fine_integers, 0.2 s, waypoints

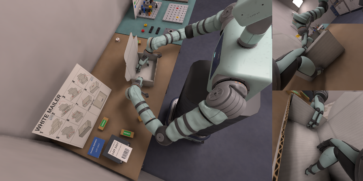R 482 -54 14, 1 0 -100, 61 80 0, 71, tips 12 -1 105, 17 82 105, 3 82 105. L 456 83 19, 5 -26 -96, -18 95 -27, 9, tips 13 -30 103, 18 -51 104, 4 -52 104. Base. Camera 228 515 896, 25 -38 -89, -93 -34 -12
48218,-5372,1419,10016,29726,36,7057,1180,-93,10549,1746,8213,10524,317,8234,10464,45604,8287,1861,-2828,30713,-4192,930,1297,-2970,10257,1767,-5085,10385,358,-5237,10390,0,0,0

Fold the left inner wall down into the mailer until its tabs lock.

48162,-5558,413,9989,29817,-54,7356,1250,-315,10495,1741,8218,10521,355,8244,10566,45584,8315,164,-2802,30760,-4225,59,1408,-3801,9992,1720,-4495,10184,361,-5042,10331,2,-5,0
